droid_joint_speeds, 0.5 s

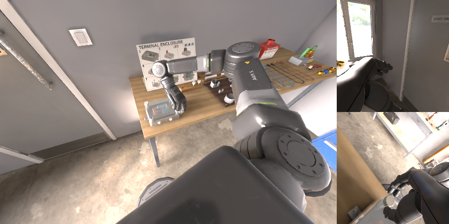R joints 97 48 -111 92 113 -106 -148, 373 -304 88, 0 0 -100, -98 -19 0, 29, tips 15 25 124, 24 69 125, 6 69 125, -10 41 66, -21 39 60. L joints 77 121 -30 139 75 -72 102, 294 444 448, 74 -9 -66, -40 -86 -33, 96, tips 15 12 123, 21 -106 124, 4 -106 125, -13 -107 122, -28 -104 102. Torso joints 347. Base. Head -32 50. Camera 59 -40 553, 53 -34 -78, -54 -84 1

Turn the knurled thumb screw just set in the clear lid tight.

[-0.01, 0.01, 0.00, 0.00, 0.02, 0.01, 0.04, 0.79, 0.000, 0.008, 0.000, 0.000, -0.012, 0.000, 0.000, -0.008, 0.000, 0.000, 0.000, 0.000, 0.000, 0.000, 0.000, 0.00, 0.00, 0.00, 0.00, 0.00, 0.00, 0.00, 0.00, 0.000, 0.000, 0.000, 0.000, 0.000, 0.000, 0.000, 0.000, 0.000, 0.000, 0.000, 0.000, 0.000, 0.000, 0.000, 0.000, 0.000, 0.000, 0.000, 0.00, 0.00]
